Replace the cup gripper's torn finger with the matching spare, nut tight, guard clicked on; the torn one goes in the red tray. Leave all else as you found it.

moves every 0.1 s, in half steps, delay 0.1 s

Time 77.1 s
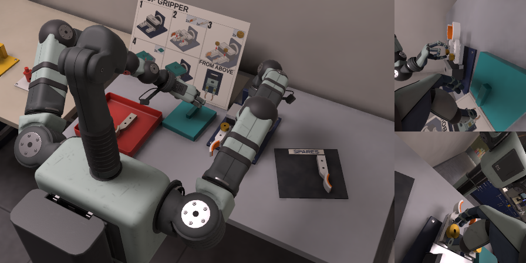C547 R538772502500600500431500427036t513515605i520563606m506564605r492534555e536704453 L495773537527582550412500548047t513491604i520431605m506431605r491466555e410687507

hold
hold
R499500496t500504500i500495500m500496500
R499502496t500506500i500494500m500495500
Ri500494500m500495500
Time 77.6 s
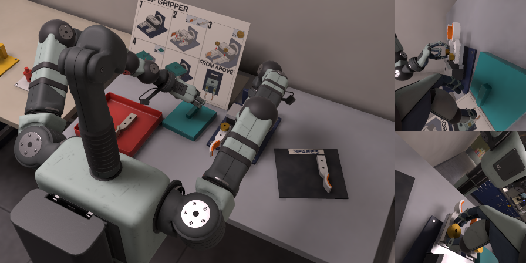C547 R538773502500600500431500427034t513516605i520562606m506563605r492534555e536704453 L495773537527582550412500548047t513491604i520431605m506431605r491466555e410687507

Rt500506500i500494500m500495500
Rt500501500i500494500m500495500
Rm500495500
Rt500500499i499499499m500495500
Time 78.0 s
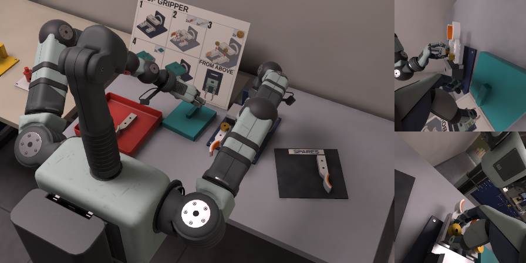C547 R538773502500600500431500427023t513520605i520556606m506556605r492534555e536704453 L495773537527582550412500548047t513491604i520431605m506431605r491466555e410687507

R499500498500506500500t500508498i499495498m500498499
R499500498500534500500t501518495i499491497m499495497r500500498
R500500497500566500500t502522494i498488497m499493496
R499498496501582502500r500500497
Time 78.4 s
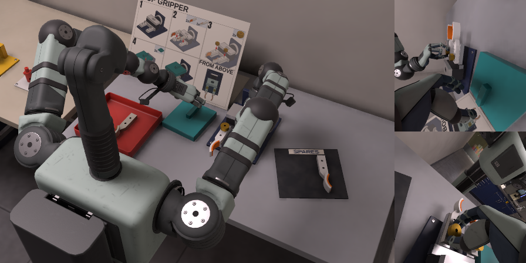C547 R538773502500600500424500435021t512520604i521555605m506554605r492534555e538703452 L495773537527582550412500548047t513491604i520431605m506431605r491466555e410687507

R498498494503584500500m500492497
R498498494502582499500t507522493i498488496m500491496r500500498
R498498497500584500500t509525492i498487496m500490496r500500498
R498498497501584502500t511527490i498487495m499488495r500500498
